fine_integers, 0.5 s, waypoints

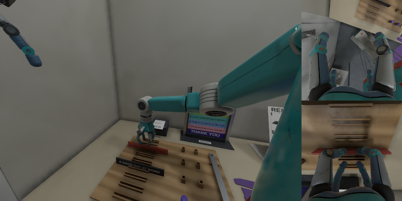R 494 -396 71, -1 1 -100, 95 -30 -2, 38, tips 0 -26 123, 25 0 123, 0 26 123, -26 0 123. L 419 6 465, 0 0 -100, 0 -100 0, 126, tips 0 73 123, 73 0 123, 0 -73 123, -73 0 123. Base. Head -46 17. Camera 141 -67 453, 66 -68 -30, -72 -70 0
49367,-39619,7139,-25227,-18474,112,3780,0,-2556,12306,2526,0,12283,0,2564,12331,-2578,0,12325,41872,635,46527,-31411,-7,28,12610,0,7271,12312,7280,0,12308,0,-7278,12309,-7280,0,12308,0,0,0,-8000,3019

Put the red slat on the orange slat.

49357,-39736,6151,-25244,-18472,71,3139,0,-2056,12306,2126,0,12283,0,2064,12331,-2078,0,12325,41850,633,46530,-31412,-6,17,12610,0,7274,12311,7281,0,12307,0,-7281,12308,-7280,0,12308,-3,-8,3,-8002,3019
